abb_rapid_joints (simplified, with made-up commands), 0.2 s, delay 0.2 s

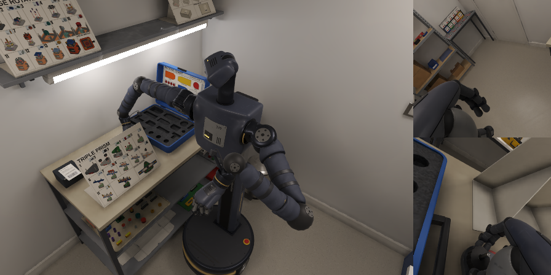R joints -30 90 -49 58 6 66 23, 148 -636 32, 0 0 -100, 41 91 0, 33, tips 14 22 124, 24 69 125, 7 70 125, -9 41 57, -21 40 52. L joints 58 54 -31 134 69 -100 41, 436 201 385, 0 0 -100, -94 34 0, 21, tips 15 -29 125, 24 -65 125, 7 -65 125, -10 -41 66, -21 -39 60. Torso joints 842. Base. Camera 880 552 1192, -61 -47 -64, -63 78 2
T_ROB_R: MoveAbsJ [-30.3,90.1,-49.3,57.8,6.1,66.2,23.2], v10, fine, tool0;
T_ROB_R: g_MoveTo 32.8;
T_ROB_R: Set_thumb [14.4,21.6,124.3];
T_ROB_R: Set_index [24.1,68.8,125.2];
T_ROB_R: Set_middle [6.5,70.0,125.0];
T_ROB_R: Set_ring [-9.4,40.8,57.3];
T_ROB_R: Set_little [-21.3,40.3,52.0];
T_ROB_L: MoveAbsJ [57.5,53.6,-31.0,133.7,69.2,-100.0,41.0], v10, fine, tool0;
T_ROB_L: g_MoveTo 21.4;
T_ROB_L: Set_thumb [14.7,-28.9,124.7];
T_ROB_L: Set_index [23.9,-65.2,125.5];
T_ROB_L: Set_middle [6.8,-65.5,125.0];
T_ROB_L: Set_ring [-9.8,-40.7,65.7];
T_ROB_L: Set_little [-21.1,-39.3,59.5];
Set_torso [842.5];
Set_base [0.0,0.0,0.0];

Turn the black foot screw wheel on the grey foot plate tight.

T_ROB_R: MoveAbsJ [-35.5,96.8,-63.3,74.9,60.2,53.9,22.3], v400, fine, tool0;
T_ROB_R: g_MoveTo 18.1;
T_ROB_R: Set_thumb [17.1,33.6,122.6];
T_ROB_R: Set_index [22.8,63.8,124.4];
T_ROB_R: Set_middle [6.4,64.9,124.0];
T_ROB_R: Set_ring [-10.4,41.7,56.7];
T_ROB_R: Set_little [-21.6,42.0,50.5];
T_ROB_L: MoveAbsJ [57.6,53.5,-31.0,133.6,69.2,-100.0,41.0], v10, fine, tool0;
T_ROB_L: g_MoveTo 21.5;
T_ROB_L: Set_thumb [14.6,-28.4,124.9];
T_ROB_L: Set_index [24.1,-65.6,125.8];
T_ROB_L: Set_middle [6.8,-65.3,124.9];
T_ROB_L: Set_little [-21.7,-39.4,59.0];
Set_base [0.1,0.0,0.0];
